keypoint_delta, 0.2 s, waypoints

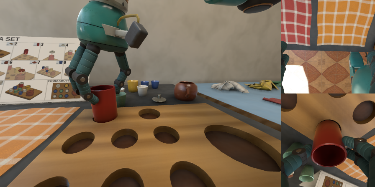R -81 58 203, -20 97 16, -62 0 -79, 47, tips 0 -32 145, 12 30 147, -12 33 146. L -386 -122 75, 0 100 0, 99 0 10, 126, tips 0 75 145, 12 -74 147, -12 -74 147. Base. Head -6 17. Camera 946, 0 29 96, 100 0 0

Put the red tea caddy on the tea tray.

R500505500491500488509500512t500514497i500491498m500490498 L500500500 B500500500 E500500
